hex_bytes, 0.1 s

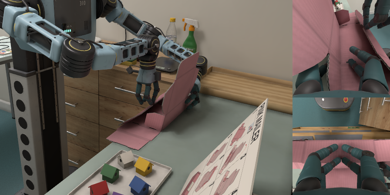R 30 463 1061, 5 100 -2, 48 -1 88, 7, tips 19 -15 130, 19 9 127, -19 8 126, -19 -8 127. L 169 479 1093, -39 49 -78, -84 14 52, 37, tips 19 27 131, 19 -27 132, -19 -27 131, -19 26 132. Base. Camera 1313, 2 39 92, 100 -5 0

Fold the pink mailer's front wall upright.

8B17AD7AF8166FE800FFF8008AB7A480072077780071677B8008EA77F800800800800800800CC5800800800800800800800800800800800800800800800
